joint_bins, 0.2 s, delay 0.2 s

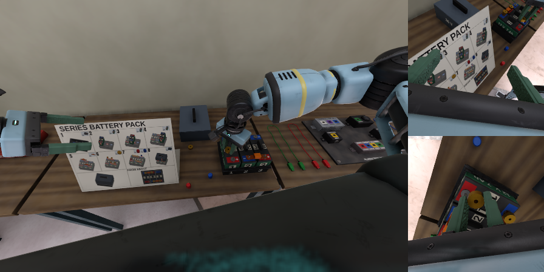R joints 117 41 -116 115 -89 70 -52, 413 -182 172, 2 0 -100, 83 56 1, 25. L joints 48 68 -19 118 -74 64 -29, 446 259 335, 36 -74 -57, -90 -43 -1, 110. Torso joints 492. Base. Camera 123 -17 613, 64 -14 -75, -22 -98 0

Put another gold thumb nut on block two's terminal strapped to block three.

127 149 123 134 120 128 116 2 128 128 128 128 128 128 128 255 128 128 128 128
